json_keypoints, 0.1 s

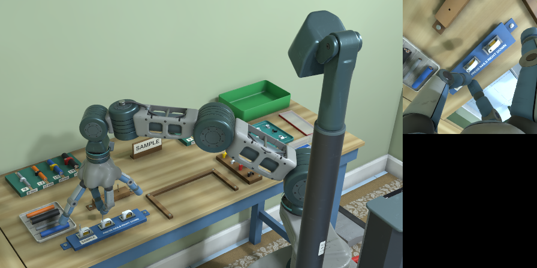R 519 367 84, 0 0 -100, -100 -7 0, 0, tips 0 -9 157, 112 0 147, 0 7 157, -112 0 148. Base. Camera -676 832 1091, 72 -46 -52, -53 -85 3
{"arm": {"points": [519.1, 367.6, 204.3, 528.8, 368.1, 84.3, 508.9, 366.7, 84.3], "thumb": [0.0, -8.7, 156.7], "index": [111.7, 0.0, 147.3], "middle": [0.0, 7.3, 156.8], "ring": [-111.6, 0.0, 147.9]}, "base": [0.0, 0.0, 0.000]}

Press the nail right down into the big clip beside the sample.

{"arm": {"points": [519.0, 368.0, 197.5, 528.8, 368.4, 77.5, 508.8, 367.0, 77.6], "thumb": [0.0, -6.2, 155.4], "index": [111.8, 0.0, 148.4], "middle": [0.0, 3.4, 154.8], "ring": [-111.3, 0.0, 147.6]}, "base": [0.0, -0.1, 0.000]}
